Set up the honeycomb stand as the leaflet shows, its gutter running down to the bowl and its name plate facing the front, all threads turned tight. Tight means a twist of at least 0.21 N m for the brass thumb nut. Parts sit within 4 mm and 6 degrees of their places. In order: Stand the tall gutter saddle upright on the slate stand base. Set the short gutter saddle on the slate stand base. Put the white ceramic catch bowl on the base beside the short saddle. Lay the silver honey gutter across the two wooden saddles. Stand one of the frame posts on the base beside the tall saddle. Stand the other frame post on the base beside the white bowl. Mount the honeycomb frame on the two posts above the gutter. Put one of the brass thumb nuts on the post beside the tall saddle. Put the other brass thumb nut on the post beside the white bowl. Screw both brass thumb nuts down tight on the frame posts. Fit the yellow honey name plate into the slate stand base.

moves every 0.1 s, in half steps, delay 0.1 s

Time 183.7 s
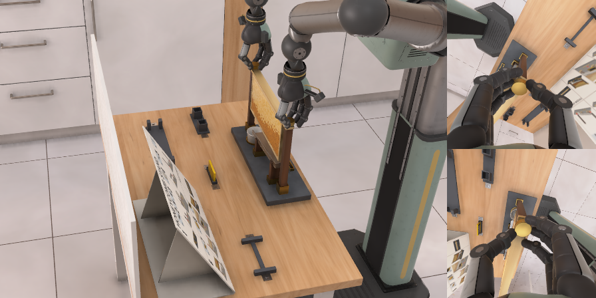C536 R539746697504600502585495552022t500483643i523515646m500522647r477505643e541645763 L559746618505600503424506435019t500516643i523494642m500479647r477483646e581638555

R502498501500518502500t500518493i500486495r500499500 L498498500500538502500
R502498500t500518492r500498499 L498498500500538502500
Rt500520491i500485494m500483494 L500498502500524500500
Rm500482494r500498499
hold
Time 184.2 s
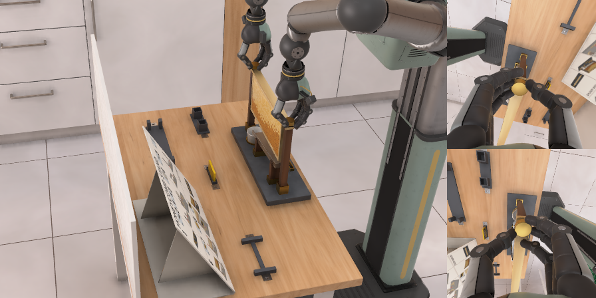C536 R538746697504600502591496542022t500483644i523515646m500522647r477503642e542645764 L558746617506600502409506458018t500516643i523495642m500480647r477482646e581637557

hold
R500500502500540500500e500498502 Lt500480491r500514495
R499500502500576500500
R499498502500570500500
R500498502500548500500
R500500502500540500500
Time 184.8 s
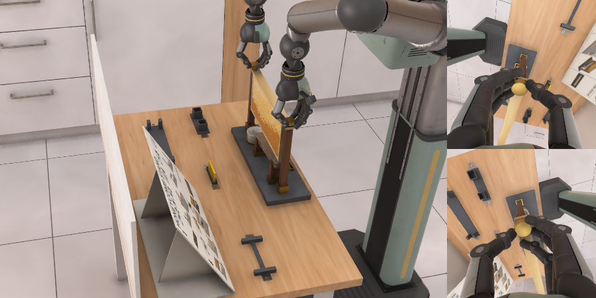C536 R538746697504600500600496504022t500483644i523515646m500522647r477502642e542646765 L558746617506600502409506458018t500515643i523495642m500480647r477482646e581636557

R500500502500540500500
R500498502500538500500
R502498501500538500500e503500503
R502500501500538500500
R502498501500536500500
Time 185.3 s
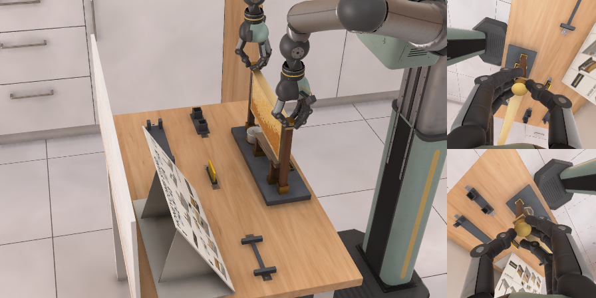C536 R537746698504600498594495467021t500483644i523514646m500522647r477502642e543647767 L558746617506600502409506458018t500515643i523495642m500480647r477482646e581637557

R502498501500522500500
hold
hold
R502500500500504500500 Lt500481491m500518493
R502500501500510500500
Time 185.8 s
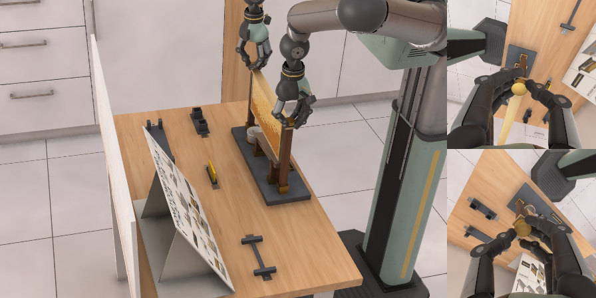C536 R537746698504600497587495451022t500483644i523514646m500522647r477502642e544648768 L558746617506600502409506458018t500515643i523495642m500480647r477482646e581637557

R502498501500522500500
R502498501500534500500
R502500501500538500500
R502500501500540500500e501500504
R502498501498540500500
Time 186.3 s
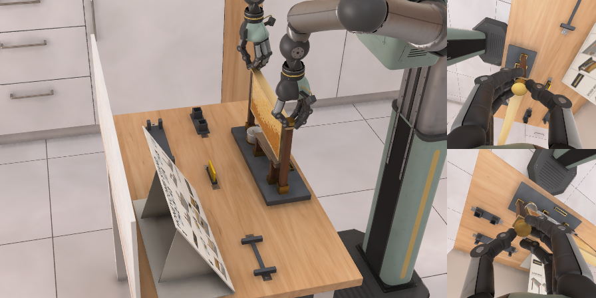C536 R537746698503600497574495433022t500483644i523514646m500522647r477502642e544649769 L558746617506600502409506458018t500515643i523495642m500480647r477482646e581637557

R502500501498540500500
R502500501500540500500
R502498501500536500500
R504498501500522500500
hold
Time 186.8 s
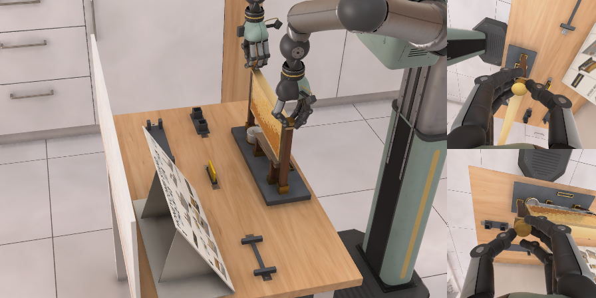C536 R537746699502600495548495412022t500483644i523514646m500522647r477502642e545650771 L558746617506600502409506458018t500515643i523495642m500480647r477482646e581637557

R504500499500502500500 L501498504500502502500
hold
Rt500515494i500490496m500486495 Lt500486494m500515495r500511496
Rt500505498i500496499m500495499 Lt500495498m500505498r500504499
Rt500499500i500501500m500501500 Lt500501500m500499500r500499500
Rr500501500 Li500499500
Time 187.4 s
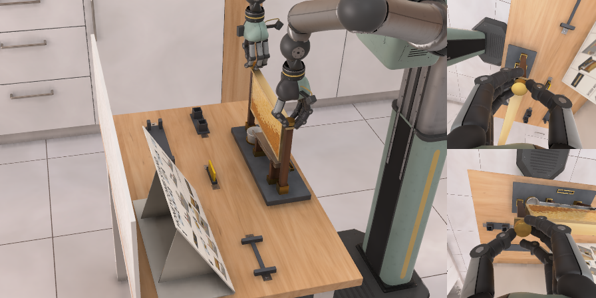C536 R537746699501600495542495409022t500482644i523514646m500522647r477502642e545650771 L558746618505600502409506459019t500516643i523495642m500479647r477482646e581637557

Ri500501500m500501500r500502500 Li500498500r500499500
R502498500t500500499i500502500m500501500 Lt500500499m500500499r500499500
Rt500498500i500504500m500503500r500504501 L502500500t500502500i500496501m500498500r500497500
Rt500493500i500511500m500506499r500511502 Lt500508500i500489502m500494499r500493499
Rt500490500i500514500r500518503 Lt500510501i500485504m500494500r500493500
Rt500492501i500509500m500503500r500517503 Li500486503m500496500r500496500
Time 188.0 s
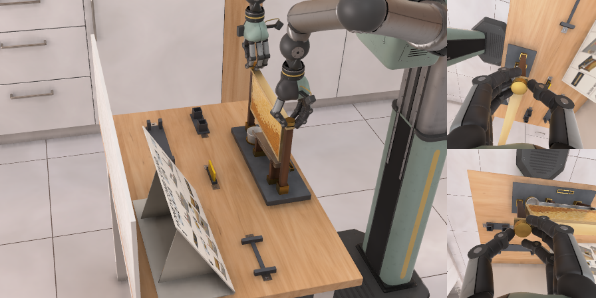C536 R537746699502600495542495409031t500478644i523518646m500527647r477507643e545650771 L558746618505600502409506459027t500520644i523490643m500475647r477478646e581637557

Rt500497500i500503500m500499500r500512502 Lt500504501i500490502m500501500
Rt500500501
R502498500500492500500m500497500r500503501 Li500497501
R503496497500454500500m500497500r500502501e496492493 L502496501500498500500
R502496493500414500500m500498500 L502496501500494500500m500501500
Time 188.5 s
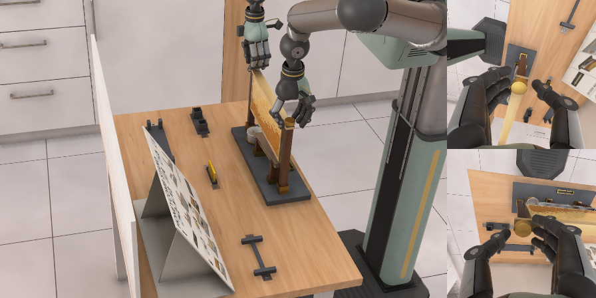C536 R537746699502600495542495410039t500472645i523527646m500528647r477524646e545650771 L558746618505600502409506459037t500527645i523475646m500473647r477474646e581637557

R502496493500396500500e490484478 L502496500500492500500
R504498493500394500500 L504498499500492500500e500496502
R507498494500394500500 L504498499500494500500
R509498496500392500500 L504498499500494500500
R510498498500392500500 L502498500500492500500
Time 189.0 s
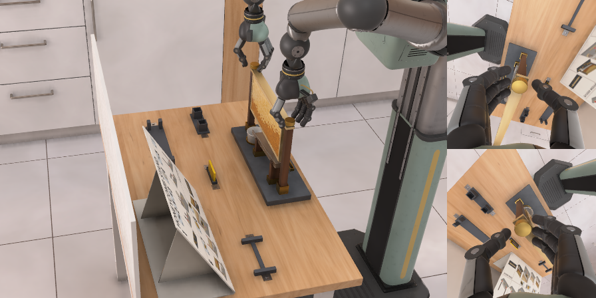C536 R537746697505600499598495481036t500472645i523526646m500526646r477526647e543646766 L558745618505600503412506454036t500527645i523474647m500474647r477474646e581636557

R508498498500392500500e492484477 L502498500500492500500
R508498498500394500500e494480477 L504500499500492500500
R508498498500400500500 L504500499500494500500
R506498499500438500500 L502498500500496500500
R504498501 L502498501
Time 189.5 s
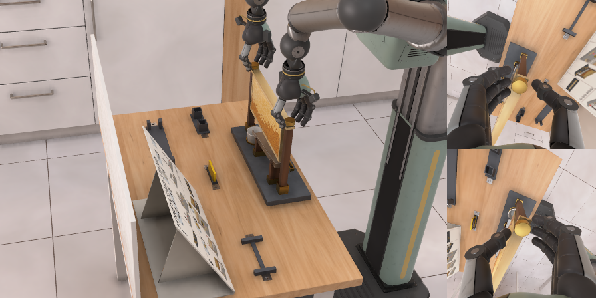C536 R539746697504600504568495573036t500472645i523526646m500526646r477526647e541643761 L558745618505600503415506448036t500527645i523474647m500474647r477474646e581636557

hold
R502498501498500500500
R502498500
hold
Rt500502500i500499500m500499500r500498500 Lt500499500i500502500m500502500r500501500
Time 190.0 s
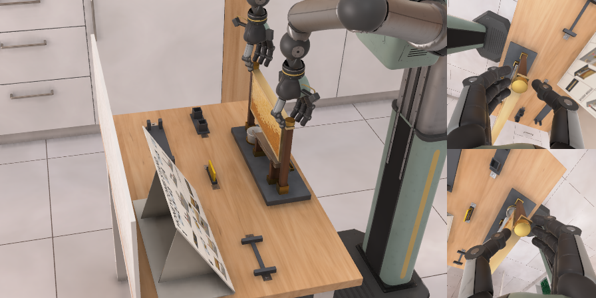C536 R539746697503600503561495579036t500472645i523526646m500526646r477526647e541643762 L558745618505600503416506447036t500527645i523474647m500474647r477474646e581636557

R504500499t500501500i500501500r500499500 L503502497t500498500i500501500m500501500
R506502499502500501500t500506499i500498500m500497500r500497500 L504504499500500502500t500492498i500504499m500504499r500503499
Rt500502500i500499500m500499500r500499500 Lt500498500i500503500m500503500r500502500
Rt500504500i500496500m500496500r500496500 Lt500496500i500506500m500506500r500505500
Rt500506500i500493500m500493500r500493500 Lt500494501i500508501m500508501r500508501
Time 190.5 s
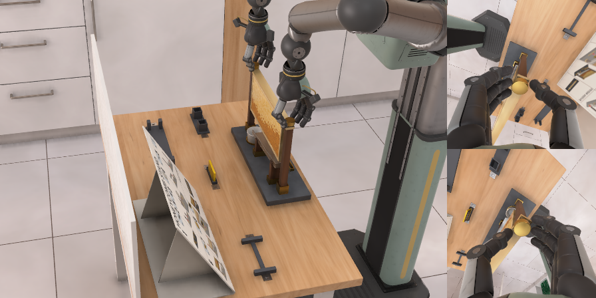C536 R540746697502600504561495579031t500476645i523525646m500524646r477523647e541643761 L559746618505600503415506447029t500523644i523478646m500477646r477476646e581637557

Rt500509500i500490500m500490500r500490500 L502498500t500491500i500505500m500500501r500510500
Rt500505500i500490500m500495500r500495500 Lt500499501i500505500m500498500r500504501
Rt500499500i500496501m500501500r500495500 Lt500502500i500505500r500505500
Rt500504499i500499500m500496499r500499500 Lt500491496i500505498m500510497r500505498
Rt500515495i500495498m500491497r500494498 Lt500482492i500508496m500514496r500509496
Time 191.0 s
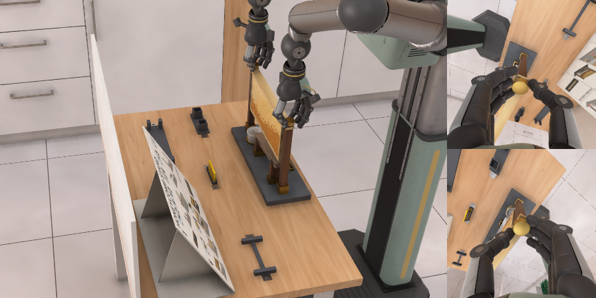C536 R540746697502600504561495579024t500479646i523517647m500521647r477515647e541643761 L558746618505600503415506447026t500521645i523486647m500478647r477483647e581637557

R502500500t500524489i500490495m500486495r500490495 Lt500486495i500504498m500510498r500505498
R502500500500502500500t500527487i500487495m500483494r500488495 L502498500500502500500t500486495i500503499m500510497r500507497
R500500502500514500500i500487495 L502498500500508500500t500484494i500502500m500512497r500509497
R500498502500526500500i500486495m500481494 L500498500500516500500t500483493i500503499m500514496r500511496
R500498502500530500500 L500498502500526500500
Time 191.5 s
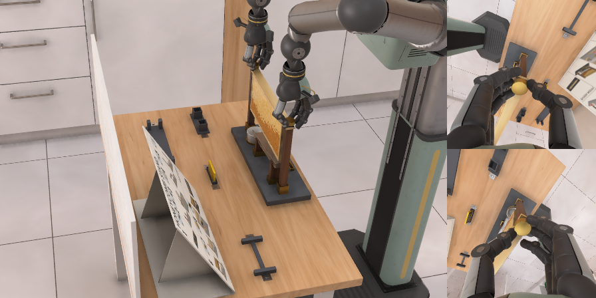C536 R539746697503600504567495574020t500483644i523517646m500521647r477503642e541643761 L558746618505600503413506451021t500517644i523492644m500479647r477483647e581637557

R500498502498530500500t500523489m500480493 L500498502498534500500t500483493m500516495r500512496
R500498502499532502500 L500498500499538502500r500511496
R500500502500532502500 L499498502500540502500t500482491i500502499m500517494r500512495e497490511
R500500502500532500500 L500498502500540500500t500479490i500503499m500519494r500514495
R499498502500532500500 L500498500500540500500i500504499m500521493
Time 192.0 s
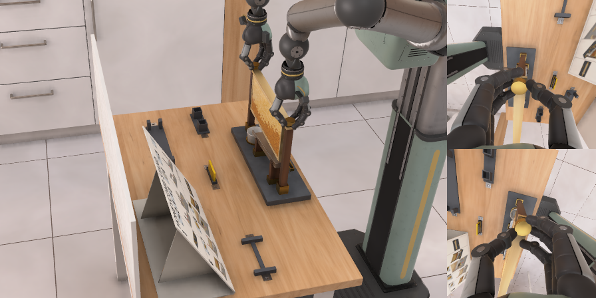C536 R539746697503600503583496555020t500484644i523516646m500522648r477502642e541644762 L558746618505600501403505478021t500516644i523494643m500478648r477484646e580635559

R500498502500520500500 L500498500500540500500t500479490
Re500498500 L500498498500538500500i500501499m500522492r500512495
L501498498500524500500
L503496497500510500500
hold
